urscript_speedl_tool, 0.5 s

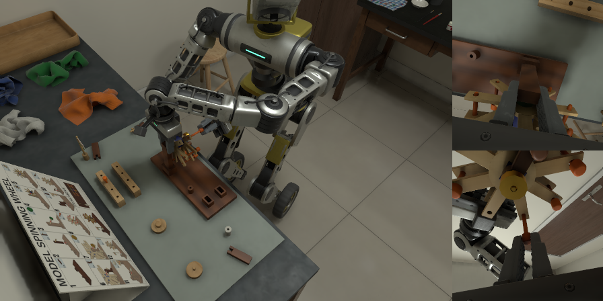R -54 761 711, -40 -38 -84, 47 70 -54, 11. L -163 793 669, -1 100 -2, -66 1 76, 25. Base. Camera 938, 1 77 64, 100 -2 0

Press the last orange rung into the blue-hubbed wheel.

speedl(in_tool([0.010, 0.000, 0.018, 0.00, 0.00, 0.00]), a=5) # right
rq_move(255) # right
speedl(in_tool([0.000, 0.000, 0.000, 0.00, 0.00, 0.00]), a=5) # left
rq_move(255) # left
set_base([0.000, 0.000, 0.000])
